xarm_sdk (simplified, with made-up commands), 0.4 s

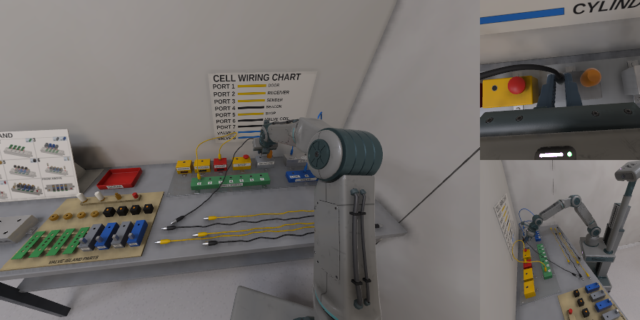R 716 236 101, 55 19 -81, 33 -94 0, 13. Base. Head 14 37. Camera 8 172 578, 77 20 -61, 25 -97 0
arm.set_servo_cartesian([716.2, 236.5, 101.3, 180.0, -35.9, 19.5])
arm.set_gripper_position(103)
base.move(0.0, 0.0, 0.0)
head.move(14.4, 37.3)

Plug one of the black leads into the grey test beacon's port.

arm.set_servo_cartesian([715.2, 235.5, 91.4, 179.9, -35.9, 19.5])
arm.set_gripper_position(0)
base.move(-0.1, 0.0, 0.0)
head.move(14.4, 37.4)
